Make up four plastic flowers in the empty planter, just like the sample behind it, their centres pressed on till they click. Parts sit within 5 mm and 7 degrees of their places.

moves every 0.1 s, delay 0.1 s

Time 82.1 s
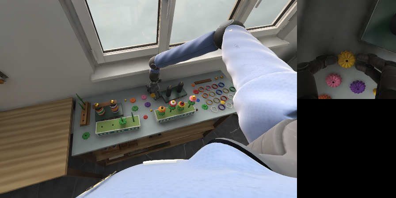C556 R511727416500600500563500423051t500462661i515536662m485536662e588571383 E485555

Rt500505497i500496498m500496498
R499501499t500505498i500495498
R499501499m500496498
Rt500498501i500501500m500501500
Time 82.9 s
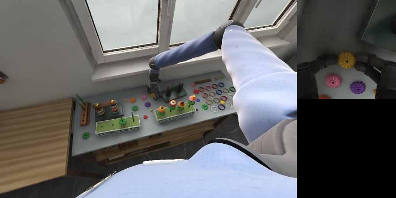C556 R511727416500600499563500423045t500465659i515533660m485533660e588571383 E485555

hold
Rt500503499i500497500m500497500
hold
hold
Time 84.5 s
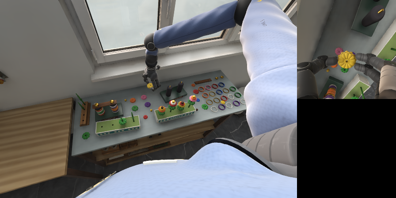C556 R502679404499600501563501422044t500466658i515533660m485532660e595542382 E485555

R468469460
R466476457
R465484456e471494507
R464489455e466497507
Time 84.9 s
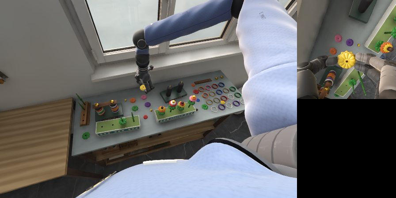C556 R488669388500600500563500422044t500466658i515533660m485532660e586538385 E485555

R463494454e463501507
R464498453
R463499454
R463502453
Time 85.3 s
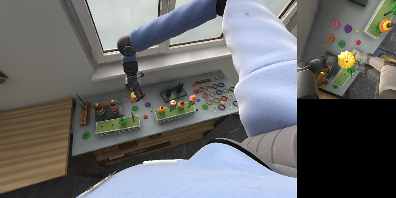C556 R473668369500600500563500422044t500466658i515533660m485532660e569538388 E485555

R463504454
R464506454e453510502
R465510455e451511500
R466514457
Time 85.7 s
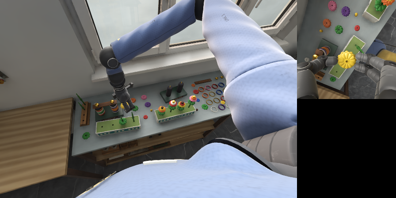C556 R458671351500600500563500422044t500466658i515533660m485532660e548542389 E485555

R471521462
R476525469
R485526481
R493522491
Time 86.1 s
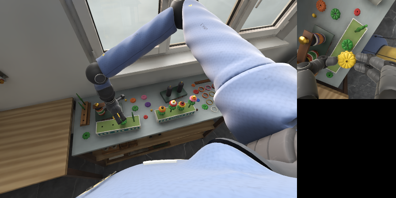C556 R448681339500600500563500423044t500466658i515533660m485532660e533552388 E485555

R498512497
hold
R499499499
hold
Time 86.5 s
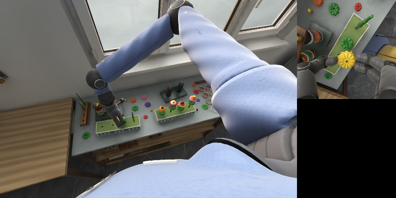C556 R447684338500600500563500423044t500466658i515533660m485532660e532555388 E485555

hold
hold
hold
hold
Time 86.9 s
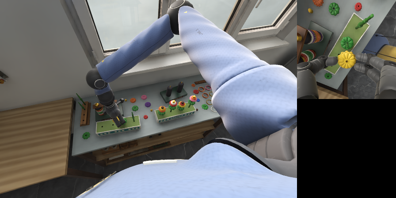C556 R447684338500600500563500423044t500466658i515533660m485532660e532555388 E485555

hold
R506501505
R513503511
R516504514
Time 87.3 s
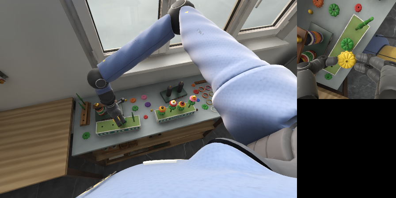C556 R450685341500600500563500423044t500466658i515533660m485532660e536555388 E485555

R513504511
R507504507
R501503501
R499502499
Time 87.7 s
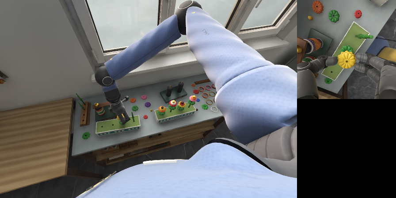C556 R453687344500600500563500423044t500466658i515533660m485532660e540556388 E485555

R499502498
R499503498
R500503499
R500501499
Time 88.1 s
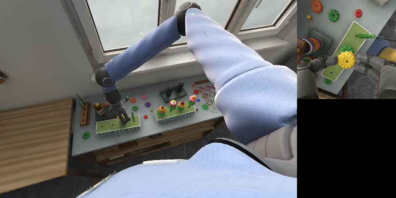C556 R454689344500600500563500423044t500466658i515533660m485532660e540557389 E485555

hold
hold
hold
hold
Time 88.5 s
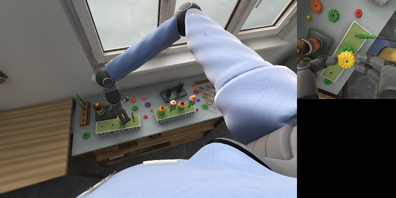C556 R454689344500600500563500423044t500466658i515533660m485532660e540557388 E485555

R499505499e500502500
R499510499
R499512499
R500510499
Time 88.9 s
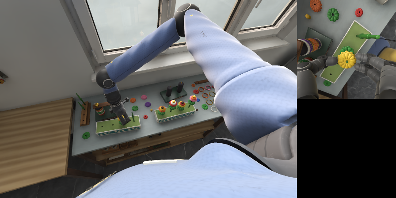C556 R453692344500600500563500423044t500466658i515533660m485532660e539559388 E485555

R500506499
hold
hold
hold
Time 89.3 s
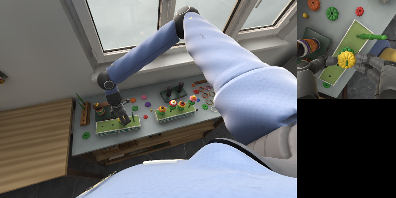C556 R454694344500600500563500423044t500466658i515533660m485532660e539560388 E485555

Rt500501500i500498499m500499499
Rt500499500i500499500m500499500
Rt500498500i500502500m500502500
Rt500497500i500503501m500503501
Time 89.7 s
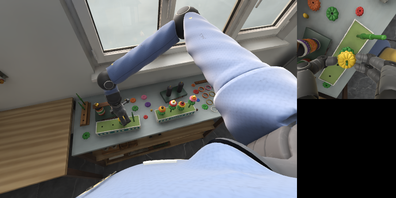C556 R454694344500600500563500423046t500464659i515533660m485533660e539560388 E485555

Rt500498501i500504503m500504503
Rt500498502i500502502m500503502
Rt500499502
Rt500500501
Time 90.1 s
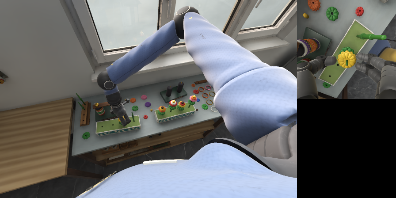C556 R454694344500600500563500423052t500462660i515536663m485536663e539560388 E485555

hold
Rt500501500
hold
R499495499
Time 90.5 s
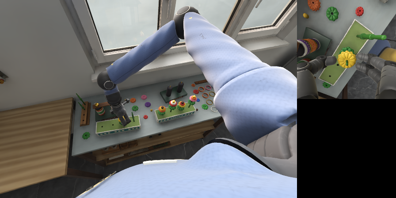C556 R454694344500600500563500423051t500463661i515536663m485536663e539560388 E485555

R499488499
R500478499
R502469499
R506462501
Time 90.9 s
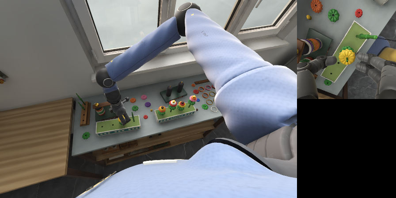C556 R454686344500600500563500423051t500463661i515536663m485537663e541555389 E485555

R513457504e519467503
R521460508e530466502
R529467512
R537479515
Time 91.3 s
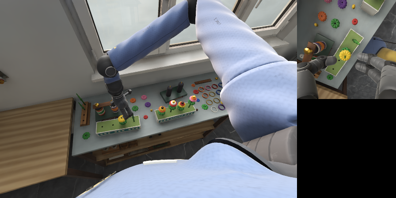C556 R461672347499600500563501422051t500463661i515536663m485537663e548545389 E485555

R542490517
R541501517
R537512515e543505496
R531524512
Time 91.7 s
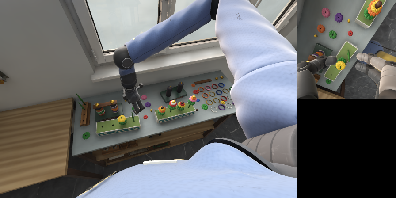C556 R479671354499600500563500423051t500463661i515536663m485537663e571541388 E485555

R525535510
R519544508
R515550506
R510550503e507535497
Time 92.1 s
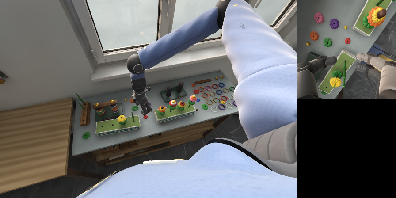C556 R488688358500600499563499423051t500463661i515536663m485537663e580553386 E485555

R507551502e501534497
R503549501e500533497
R502548500e500535496
R501540500e500529496
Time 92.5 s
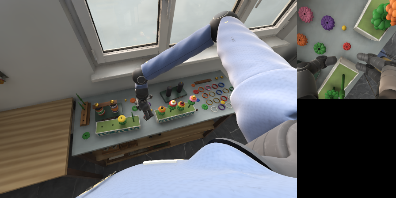C556 R490710359500600499563499423051t500463661i515536663m485537663e579567385 E485555

R501529499
R500517498
R499505499
hold
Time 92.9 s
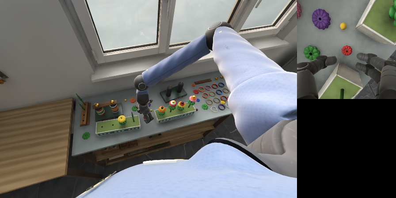C556 R491719359500600500563500423051t500463661i515536663m485537663e578573385 E485555

hold
hold
hold
hold
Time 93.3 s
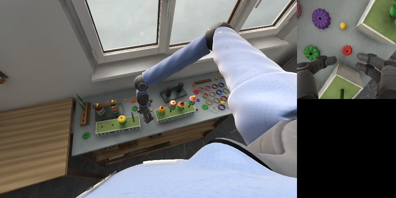C556 R491718359500600500563500423051t500463661i515536663m485537663e578573385 E485555

hold
R504507503t500505498i500495497m500495497
R508515507
R509518506m500495498
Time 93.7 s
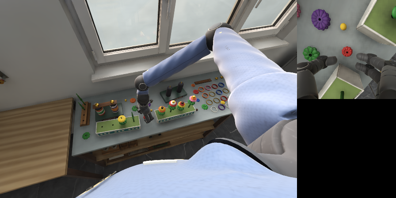C556 R493722361500600500563500423044t500466659i515533660m485533660e580575384 E485555

R505515504i500497500m500496500
R502512501
R500509500t500502500i500498500
hold
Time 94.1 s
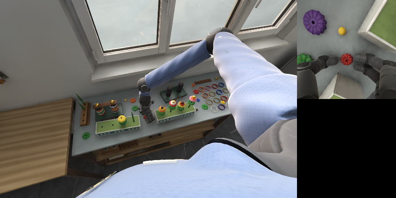C556 R494728362500600499563500423039t500468659i515530660m485529660e581579383 E485555

R499500499t500501500
hold
hold
hold
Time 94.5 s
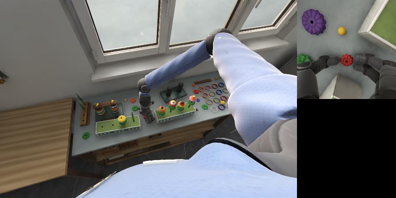C556 R494728362500600500563500423038t500469659i515529660m485529660e580579383 E485555

R499501499i500500501m500501500
R499502499
Rm500501501
R499502499
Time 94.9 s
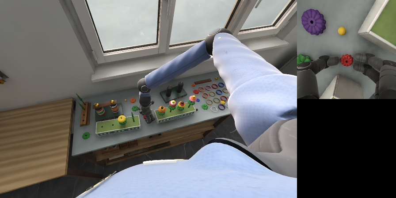C556 R494728362500600500563500423038t500469658i515529659m485529659e580579383 E485555

hold
hold
Ri500500502
hold
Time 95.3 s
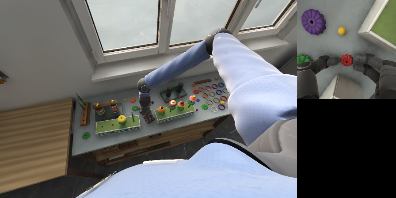C556 R494728362500600500563500423038t500469658i515529659m485529659e580579383 E485555

Rm500501502
hold
Rt500504500i500497501m500497501
R499501499i500495501m500495501
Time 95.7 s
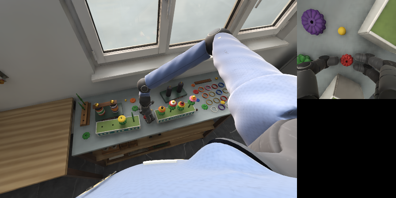C556 R494728362500600499563499423037t500469658i515529660m485529660e580579383 E485555

Rt500504500
Rt500503500i500495500m500495500
Ri500496500m500495500
R500500499t500503500i500496500
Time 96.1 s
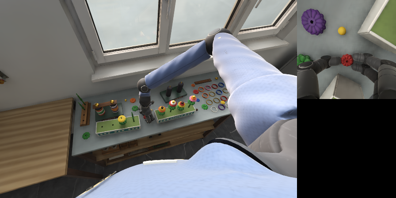C556 R494728362500600500563500423027t500474658i515523659m485524660e580579383 E485555

R500500499t500498501i500496501m500501501
Rt500499500i500501500m500499500
Rt500501499i500500499
hold
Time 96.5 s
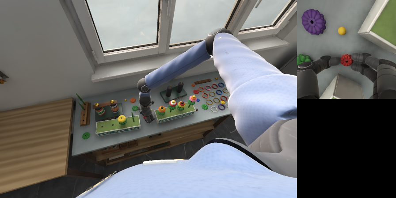C556 R494728362500600500563500423027t500473658i515522659m485523660e581579383 E485555

Rt500503499i500499500m500498500
R499499499
R499492499
R500484499e502489502
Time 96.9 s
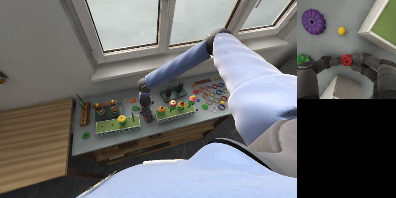C556 R494727362500600500563500423026t500474658i515522660m485523660e581579383 E485555

R500472499e504481503
R499463498e506476503
R497452498e506468504
R496446496
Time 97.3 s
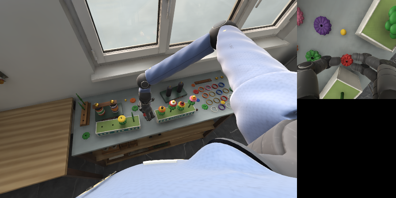C556 R494712362499600500563501423026t500474658i515522660m485523660e583568384 E485555

R494444496
R491443495
R488444492e495464503
R483445490t500502500i500498500m500497499e487463504
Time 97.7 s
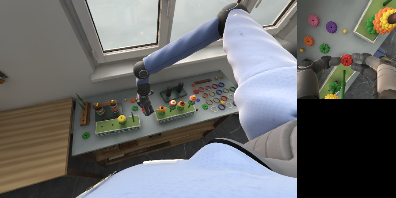C556 R491689360499600500563501422026t500474658i515522660m485523660e583553386 E485555

R476449487
R469454484
R463467479
R458479476
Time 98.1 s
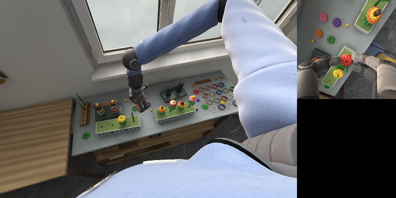C556 R479671354499600500563501422026t500474659i515522660m485523660e571542388 E485555

R452490474e446497504
R451499474e443502502
R450507473
R454515475
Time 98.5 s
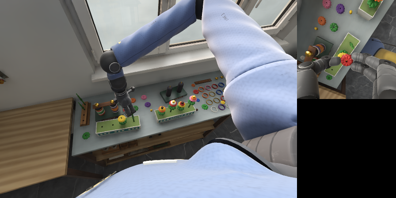C556 R459670344500600500563500422026t500474659i515522660m485523660e547542389 E485555

R463524479
R474530485
R486528492
R494522496
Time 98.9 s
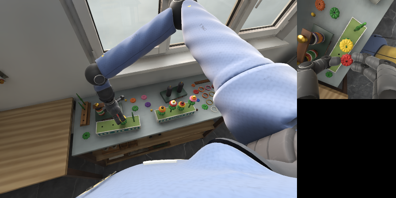C556 R448681338500600500563499423026t500474659i515522660m485523660e533552388 E485555

R498512498
R499504498
hold
hold
